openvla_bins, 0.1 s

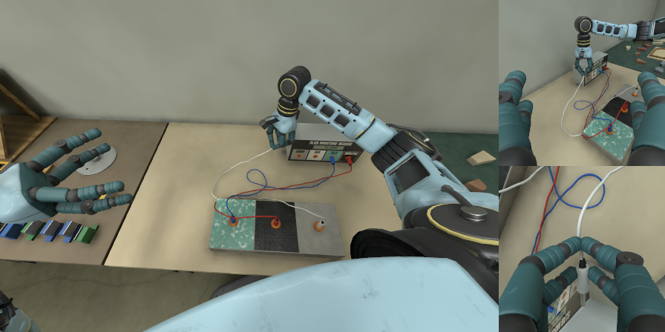R 101 -80 641, -7 61 79, -51 -70 50, 0, tips 19 -6 131, 19 5 132, -19 13 130, -19 -11 130. L -241 -1 307, 78 -40 48, 61 67 -43, 112, tips 19 66 131, 19 -66 131, -19 -66 131, -19 66 131. Base. Camera 651, 0 -58 -81

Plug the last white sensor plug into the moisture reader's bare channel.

138 132 127 128 120 117 1 128 128 128 128 128 128 128 128 128 128 128 128 128 128 128 128 128 128 255 128 128 128 128 128 128 128 128 128 128 128 128 128 128 128
